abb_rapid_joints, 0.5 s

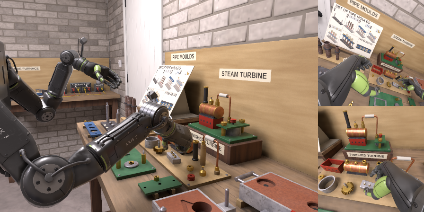R joints 35 25 -23 88 44 -61 42, 609 -141 914, 9 61 -79, 99 -15 0, 23, tips 15 20 125, 15 73 126, 6 43 74, -10 40 66, -21 39 60. L joints 29 34 4 131 52 -91 83, 474 194 1122, 30 -79 -53, -90 -43 12, 70, tips 15 -4 124, 21 -89 125, 4 -89 125, -12 -90 122, -28 -92 108. Torso joints 440. Camera 252 -819 1196, 40 90 -18, 91 -41 -1
T_ROB_R: MoveAbsJ [34.7,25.1,-23.1,88.1,43.9,-61.0,42.4], vmax, fine, tool0;
T_ROB_R: g_MoveTo 23.3;
T_ROB_R: Set_thumb [15.2,19.8,124.5];
T_ROB_R: Set_index [15.3,72.8,125.5];
T_ROB_R: Set_middle [6.1,43.3,73.7];
T_ROB_R: Set_ring [-9.7,40.3,66.2];
T_ROB_R: Set_little [-20.9,39.2,59.6];
T_ROB_L: MoveAbsJ [29.1,33.7,3.6,131.1,52.3,-90.8,82.5], vmax, fine, tool0;
T_ROB_L: g_MoveTo 70.0;
T_ROB_L: Set_thumb [15.1,-4.3,124.0];
T_ROB_L: Set_index [21.0,-89.5,125.2];
T_ROB_L: Set_middle [4.1,-89.1,125.3];
T_ROB_L: Set_ring [-12.4,-90.4,121.6];
T_ROB_L: Set_little [-27.6,-91.6,108.2];
Set_torso [439.7];

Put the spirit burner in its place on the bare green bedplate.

T_ROB_R: MoveAbsJ [34.7,25.1,-23.1,88.2,43.9,-61.0,42.4], vmax, fine, tool0;
T_ROB_R: g_MoveTo 24.3;
T_ROB_R: Set_thumb [15.3,18.8,124.7];
T_ROB_R: Set_index [15.2,73.8,125.4];
T_ROB_R: Set_middle [6.0,43.3,74.7];
T_ROB_R: Set_ring [-9.8,40.4,66.9];
T_ROB_R: Set_little [-21.3,39.2,59.7];
T_ROB_L: MoveAbsJ [26.4,37.6,-5.2,134.7,45.4,-91.7,75.3], vmax, fine, tool0;
T_ROB_L: g_MoveTo 70.1;
T_ROB_L: Set_thumb [15.2,-3.9,123.9];
T_ROB_L: Set_index [21.0,-89.7,125.2];
T_ROB_L: Set_middle [4.1,-89.3,125.3];
T_ROB_L: Set_ring [-12.5,-90.1,121.7];
T_ROB_L: Set_little [-27.5,-91.9,108.9];
